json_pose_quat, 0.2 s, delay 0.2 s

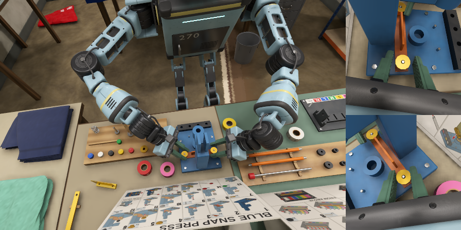R 622 -155 41, 32 63 -71, 89 -45 1, 24. L 623 -39 42, -15 -69 -70, -98 22 0, 36. Base. Camera 876 -165 734, -54 -2 -84, 11 99 -9
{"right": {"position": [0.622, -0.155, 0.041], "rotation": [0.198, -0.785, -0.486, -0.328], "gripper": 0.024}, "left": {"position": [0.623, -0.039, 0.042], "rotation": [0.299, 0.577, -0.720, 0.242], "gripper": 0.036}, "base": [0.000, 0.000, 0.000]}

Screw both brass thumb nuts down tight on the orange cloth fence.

{"right": {"position": [0.621, -0.155, 0.042], "rotation": [0.188, -0.804, -0.453, -0.336], "gripper": 0.014}}
